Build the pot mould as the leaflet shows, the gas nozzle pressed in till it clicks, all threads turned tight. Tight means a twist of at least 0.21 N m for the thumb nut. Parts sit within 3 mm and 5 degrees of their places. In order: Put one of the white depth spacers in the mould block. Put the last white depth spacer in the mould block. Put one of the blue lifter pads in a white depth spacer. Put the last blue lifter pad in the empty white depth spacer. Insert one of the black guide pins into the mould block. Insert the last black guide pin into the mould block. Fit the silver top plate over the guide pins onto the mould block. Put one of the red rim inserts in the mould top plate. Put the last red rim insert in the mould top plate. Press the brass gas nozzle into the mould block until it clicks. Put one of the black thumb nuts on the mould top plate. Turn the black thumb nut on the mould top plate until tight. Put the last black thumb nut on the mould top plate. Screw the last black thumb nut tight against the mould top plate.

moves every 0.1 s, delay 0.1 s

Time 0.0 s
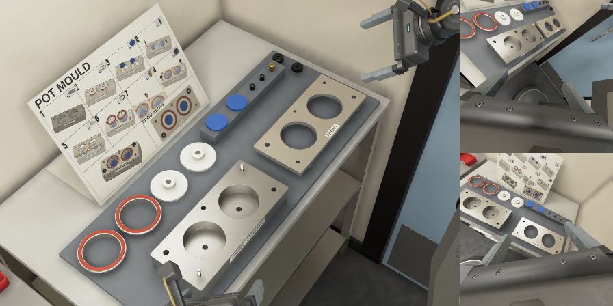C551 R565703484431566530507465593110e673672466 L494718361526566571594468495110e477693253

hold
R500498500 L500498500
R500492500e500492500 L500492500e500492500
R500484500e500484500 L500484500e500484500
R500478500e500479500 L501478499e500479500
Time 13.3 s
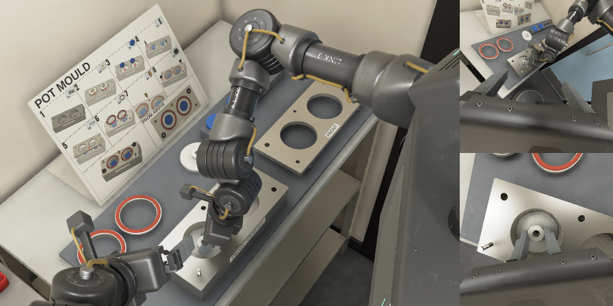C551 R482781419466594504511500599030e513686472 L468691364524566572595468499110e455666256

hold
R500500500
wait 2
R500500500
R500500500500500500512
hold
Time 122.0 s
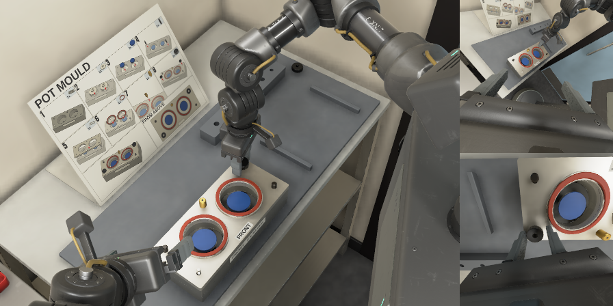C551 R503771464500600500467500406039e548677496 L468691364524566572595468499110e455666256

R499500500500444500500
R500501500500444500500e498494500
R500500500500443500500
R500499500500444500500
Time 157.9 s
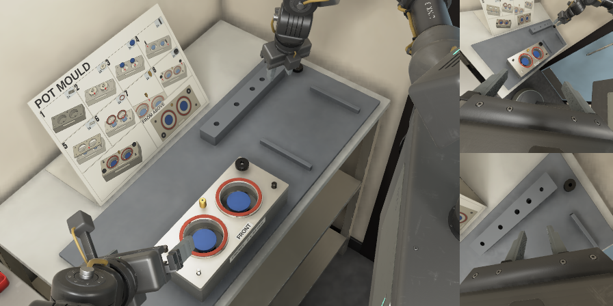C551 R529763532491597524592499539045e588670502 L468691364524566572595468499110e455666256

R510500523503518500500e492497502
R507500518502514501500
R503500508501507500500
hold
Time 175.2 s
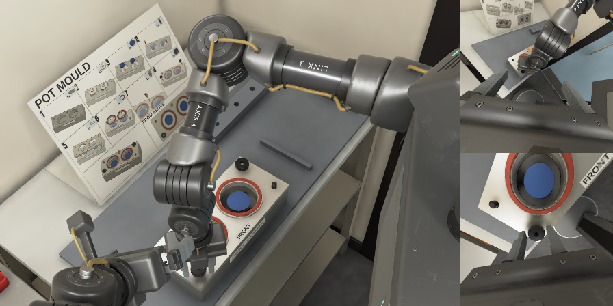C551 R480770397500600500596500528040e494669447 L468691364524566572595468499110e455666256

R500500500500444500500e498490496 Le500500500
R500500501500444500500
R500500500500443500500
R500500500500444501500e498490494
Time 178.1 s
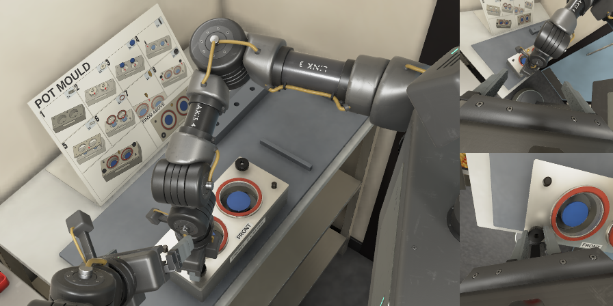C551 R480770398499600500533500594029e495673449 L468691365524566572595467499110e455666256

R501500498499556500500e502508503
R501500497499555500500e501503502
R501500497499556500500e500497501
R501500497499556500500
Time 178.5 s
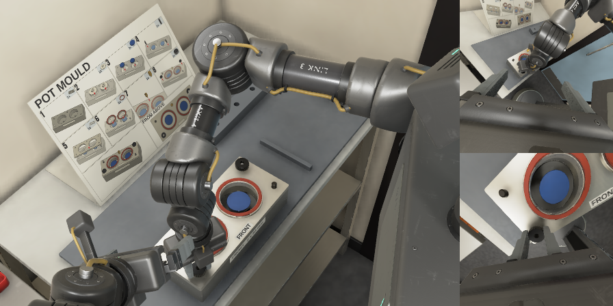C551 R480770398500600501592500540029e496676450 L468691365524566571595468499110e455666256

R500500497499555500500e502505503
R500500497499556500500e500497501
R500500497499556501500
R500500497499557501500e501504501
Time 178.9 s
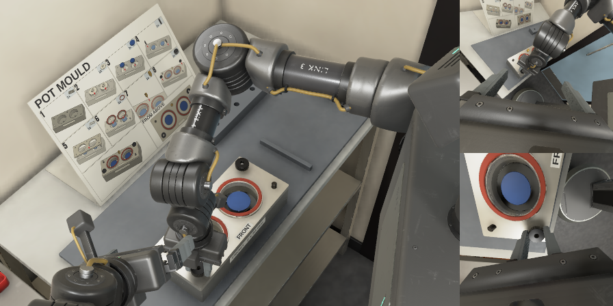C551 R480771398500600500591500459029e496676449 L468691365524566571595468499110e455666256

R499500497499556501500e500500500
R499500498499555501500e499495499
R499500498499552501510
R499500498499536500500
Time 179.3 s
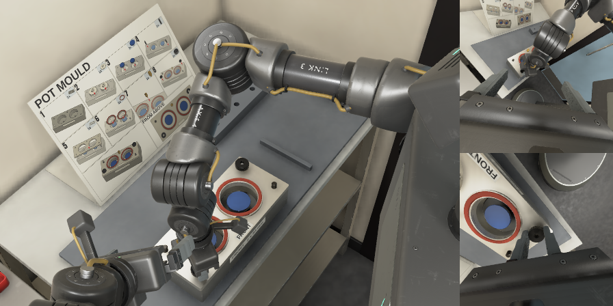C551 R481771398500600500531500405029e496675449 L468691365524566571595468499110e455666256

R499500498499514500500
R499500498500482501500
R500500500500457501500
R500499500500446500500e498490498
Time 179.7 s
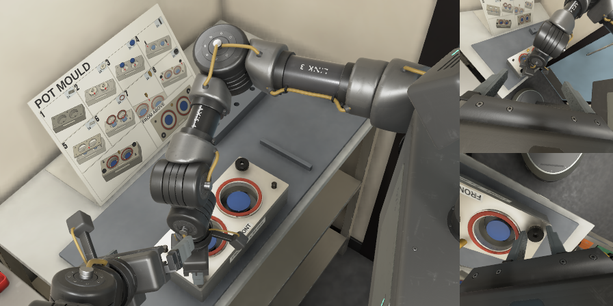C551 R480771397500600500511500401039e496677450 L468691364524566572595468499110e455666256

R500499500500444500500
R500500500500444500500e497489495
R500500500500443500500
R500500500500444501500
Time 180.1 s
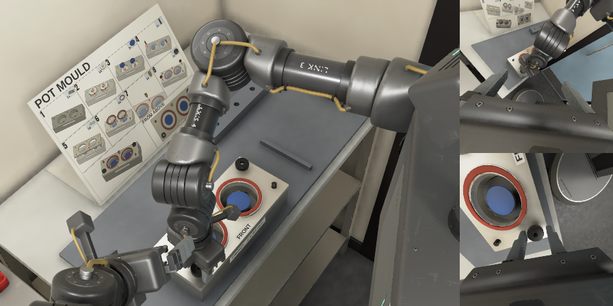C551 R480771397500600500580500440039e495672448 L468691364524566572595468499110e455666256

R501500500500444501500e497489495
R500499500500445500500
R500499500500444500500
R500499500500444500500
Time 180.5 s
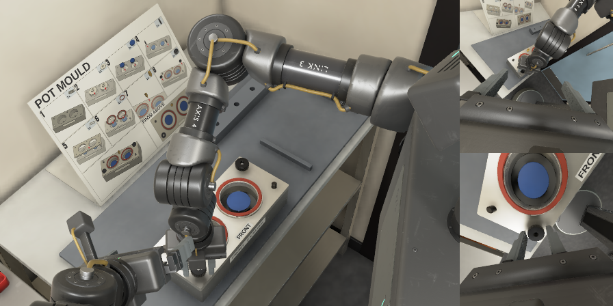C551 R480771397500600500598500518039e494668447 L468691364524566571595468499110e455666256

R500500500501444500500e497490494
R500500500500444501500
R500500500500444501500e498488494
R501500500500444500500e499496497
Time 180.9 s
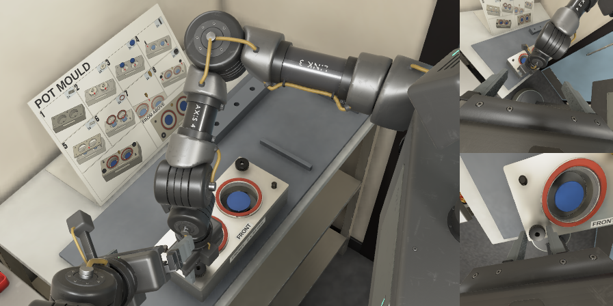C551 R480770397500600500553500585039e493664445 L468691364524566572595468498110e455666256

R500499500500444500500
R500500501500444500500e500499500
R500500501500444501500e501503502
R500500500500443501500
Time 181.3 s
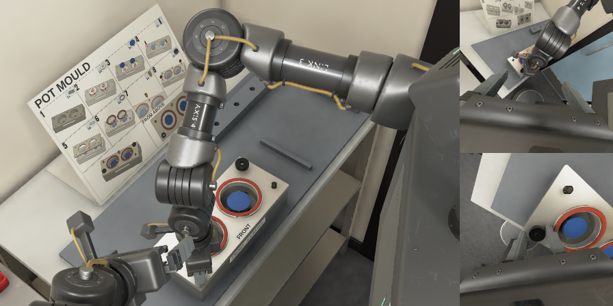C551 R480770397500600499474501597039e493662443 L468691364524566572595468499110e455666256

R500500500500444500500e500501500
R500500500501444500500e500503501
R501500500501448500500
R500500500500467500500
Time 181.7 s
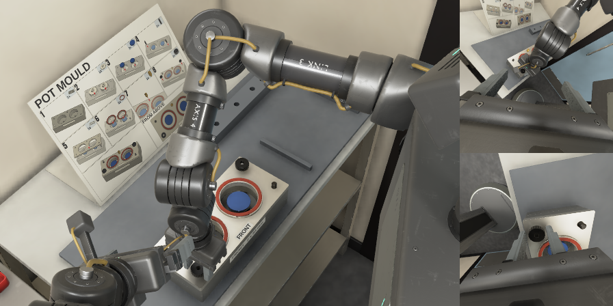C551 R480771397500600500411500546039e493663444 L468691364524566572595468499110e455666256

hold
R500500500500498500500
hold
R500500500500500500477
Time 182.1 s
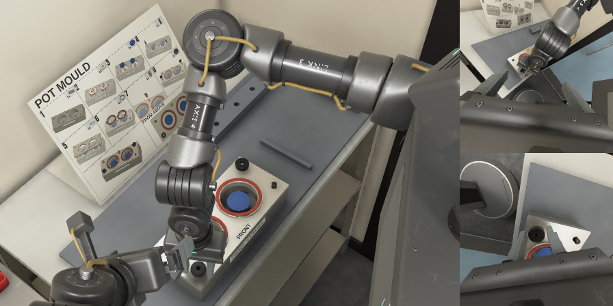C551 R480771397500600500402500518039e493662443 L468691364524566572595468499110e455666256

R500500500500498500500
R500500500500499500500
R500500500500519500500
R500500500500542500500
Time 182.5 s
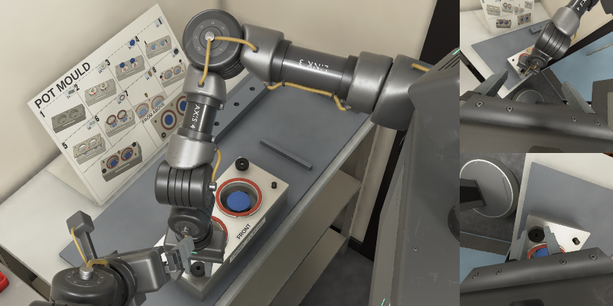C551 R480771397500600500401500516030e493662443 L468691364524566572595468499110e455666256

R500500500500554500500e502508506
R501500500500556500500
R501500500500556500500
R501500500499556500500
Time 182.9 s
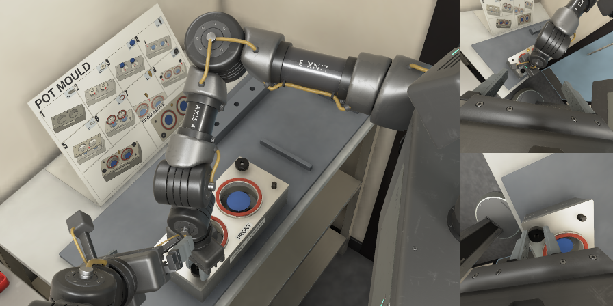C551 R480771397500600500436500576029e494666445 L468691364524566572595468499110e455666256

R501500499499556500500e502509504
R502500499500556500500
R502500499499556500500
R502500498499556500500
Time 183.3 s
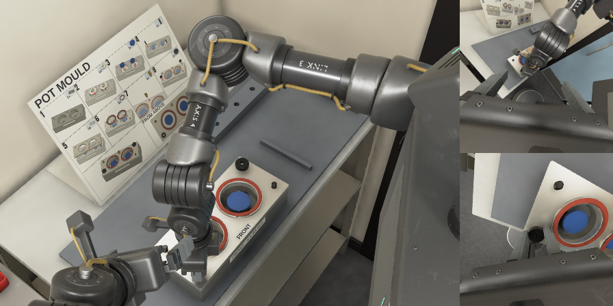C551 R480771398500600500513500599029e495670447 L468691365524566572595468499110e455665256

R502500498499556500500e502509503
R501500498499556500500
R501500497499556500500
R501500497499556500500
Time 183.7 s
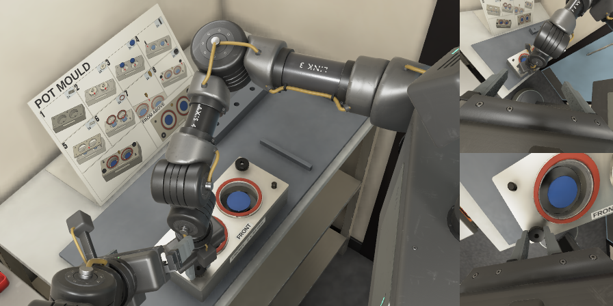C551 R480771398500600501582500557029e496674449 L468691365524566571595468499110e455666256

R501500497499556500500e501502502
R500500497499555500500e499496499
R500500497499556500500
R500500497499556501500e500500500
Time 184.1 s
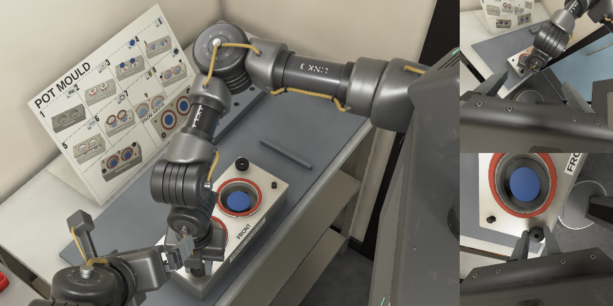C551 R480771398500600501598500479029e496676449 L468691365524566571595468499110e455666256

R500500497499556501500e499496499
R499500497499557501500
R499500498499556500500
R499500498499552501510e502507502
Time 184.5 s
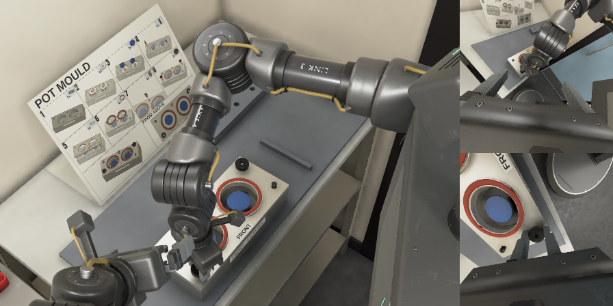C551 R481771398500600500549500413029e496676450 L468691364524566571595468499110e455666256

R499500498499536501500
R499500498499513500500
R499500499500483500500
R499499500500458501500
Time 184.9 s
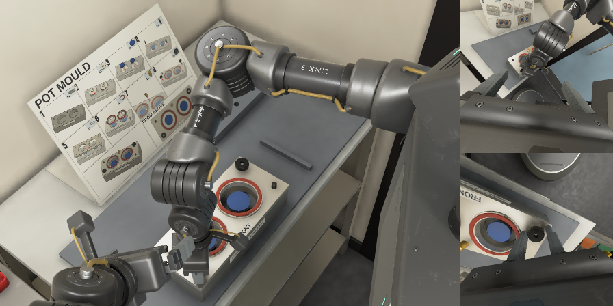C551 R480771397500600500500500400039e497678450 L468691364524566572595468499110e455666256

R500499500500446501500
R501500500500444500500e497490496
R500500500500444500500
R500500500500444500500
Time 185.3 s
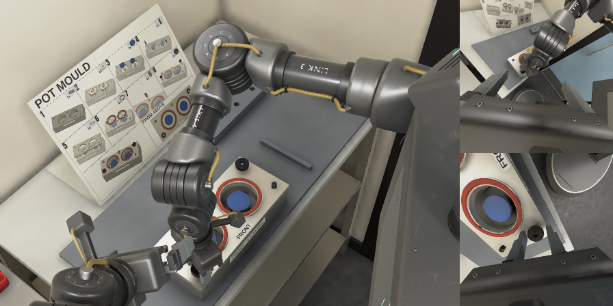C551 R480771397500600500566500424039e496675450 L468691364524566572595468499110e455666256

R501500499500443500500e497490495
R500499500500444500500
R500499500500444501500
R500500500500445501500e497489494
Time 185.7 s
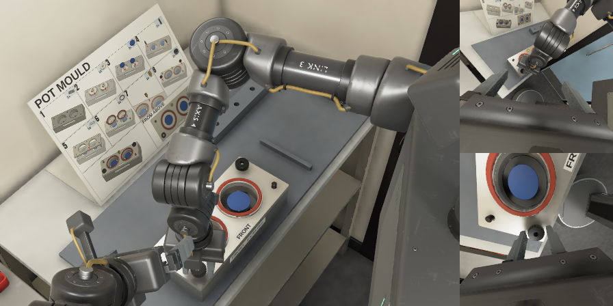C551 R480771397500600499600500498039e495671448 L468691364524566572595468499110e455666256

R500500500501445500500
R500500500501445500500
R500500500500444500500
R500500500500443500500e498490496
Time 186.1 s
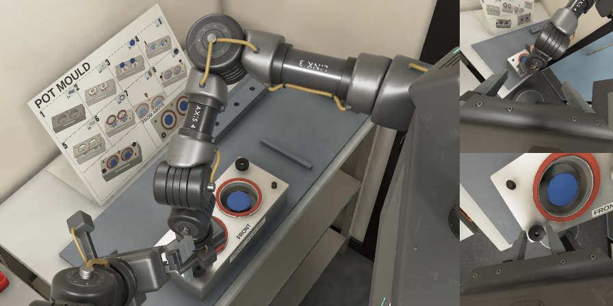C551 R480771397500600500570500571039e494667446 L468691364524566572595468498110e455666256

R500500500500444500500
R500499500500445500500
R500499500500444500500e500497501
R500500500500444501500
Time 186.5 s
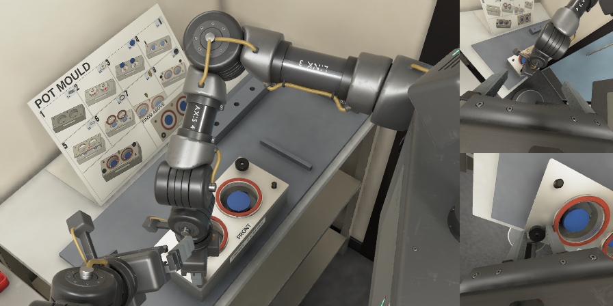C551 R480771397500600500494500600039e493663443 L468691364524566572595468499110e455666256

R500500500500444501500e500499500
R500500500500444500500e500501500
R501500500500444500500
R500500500500448500500e501504503
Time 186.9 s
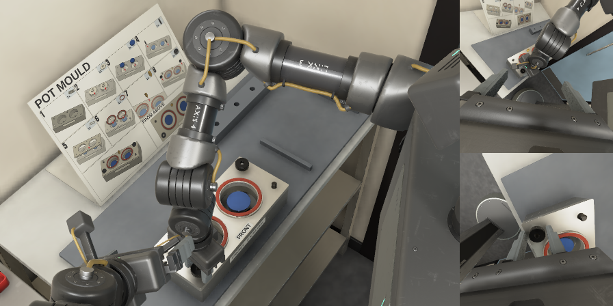C551 R480771397500600500422500563039e493663443 L468691364524566572595468499110e455666256

R500500500500467500500
R500500501500488500500
hold
hold
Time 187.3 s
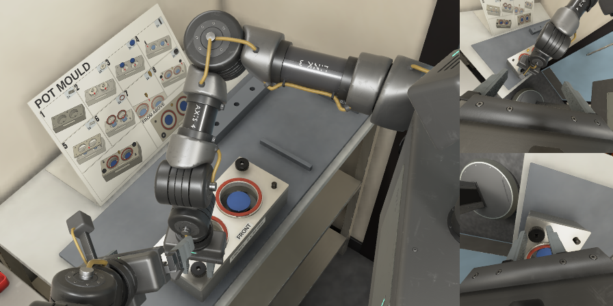C551 R480771397500600500402500518039e493664444 L468691364524566572595468499110e455666256

R501500500500498500477
R500500500500499500500
R500500500500519500500
R500500500500542500500
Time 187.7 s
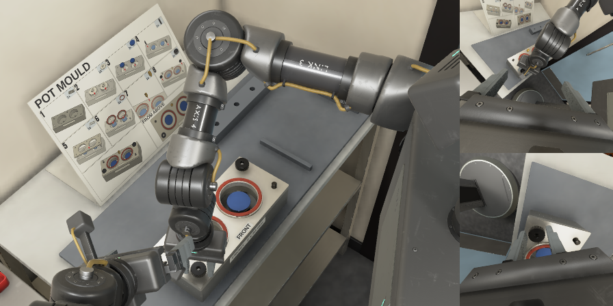C551 R480771397500600500401500516033e493664444 L468691364524566572595468499110e455666256

R500500500500554500500
R501500499500556500500
R501500499499556500500
R501500499499556500500
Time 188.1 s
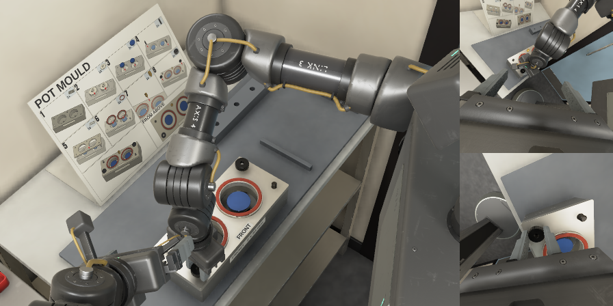C551 R480771397499600500435499576030e494668446 L468691364524566572595468499110e455666256

R501500499499556499500e502507504
R501500499499556500500
R501500499499556500500
R501500498499556500500
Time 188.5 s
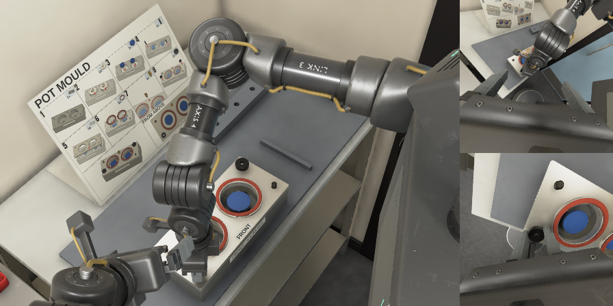C551 R480771398499600500513500599030e495672448 L468691364524566572595468499110e455666256

R501500498499556500500
R501500498499556500500
R501500498498557500500e502505502
R501500498498556500500e500496500
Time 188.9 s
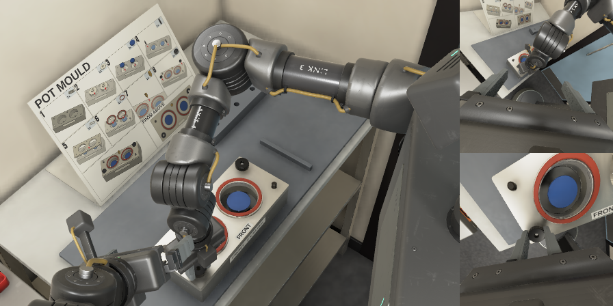C551 R480771398500600501582500557030e496677449 L468691365524566571595468499110e455666256

R501500498499556500500
R500500498499556501500e501502502
R500500498499556501500e500497501
R500500498499557501500
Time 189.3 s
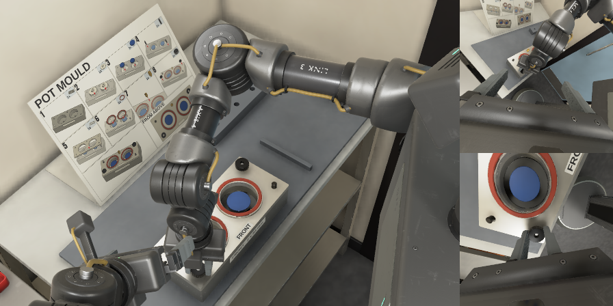C551 R480771398500600500598500479030e496676450 L468691364524566571595468499110e455666256

R500500498499556501500e502505503
R499500498499556501500e499498498
R499500498499555500500
R499500498500552500510e501502502
